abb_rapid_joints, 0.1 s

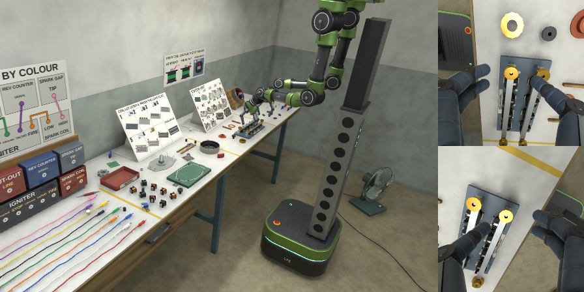R joints -12 -5 89 16 -46 155, 473 -119 106, 0 0 -100, -87 -49 0, 56, tips 0 -37 145, 12 37 147, -12 36 147. L joints -16 -7 89 -17 -45 -153, 470 130 103, 1 0 -100, 100 4 1, 56, tips 0 36 145, 12 -36 147, -12 -37 147. Torso joints 844. Base. Camera -368 1946 914, 45 -78 -45, -84 -53 9
T_ROB_R: MoveAbsJ [-11.6,-5.5,88.6,16.0,-45.8,154.6], vmax, fine, tool0;
T_ROB_R: g_MoveTo 56.4;
T_ROB_R: Set_thumb [0.0,-37.0,145.5];
T_ROB_R: Set_index [11.5,37.3,146.6];
T_ROB_R: Set_middle [-11.5,35.7,146.9];
T_ROB_L: MoveAbsJ [-16.4,-6.6,89.0,-16.9,-44.6,-153.3], vmax, fine, tool0;
T_ROB_L: g_MoveTo 55.6;
T_ROB_L: Set_thumb [0.0,36.2,145.4];
T_ROB_L: Set_index [11.5,-36.0,146.5];
T_ROB_L: Set_middle [-11.5,-37.1,146.6];
Set_torso [843.9];
Set_base [0.0,0.0,0.0];

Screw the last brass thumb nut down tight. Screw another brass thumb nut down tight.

T_ROB_R: MoveAbsJ [-4.6,-13.6,102.2,15.9,-51.5,154.5], vmax, fine, tool0;
T_ROB_R: g_MoveTo 59.1;
T_ROB_R: Set_thumb [0.0,-38.8,145.5];
T_ROB_R: Set_index [11.5,37.3,146.5];
T_ROB_R: Set_middle [-11.5,37.9,147.0];
T_ROB_L: MoveAbsJ [-12.7,-13.1,101.3,-18.4,-52.0,-150.5], vmax, fine, tool0;
T_ROB_L: g_MoveTo 58.8;
T_ROB_L: Set_thumb [0.0,38.0,145.3];
T_ROB_L: Set_index [11.5,-38.1,146.2];
T_ROB_L: Set_middle [-11.5,-38.3,146.3];
